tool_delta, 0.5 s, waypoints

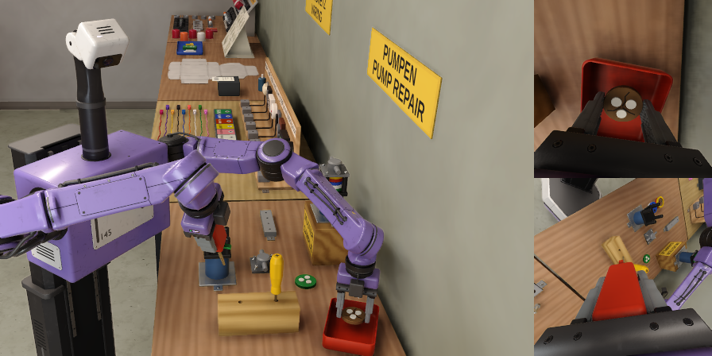R -85 593 999, 12 83 54, 20 -56 81, 46. L 240 895 1157, -1 100 0, 97 1 -24, 57. Base. Camera 938, 1 43 90, 100 -4 0

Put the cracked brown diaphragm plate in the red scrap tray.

R500501499500500500490 L500500526500500500495
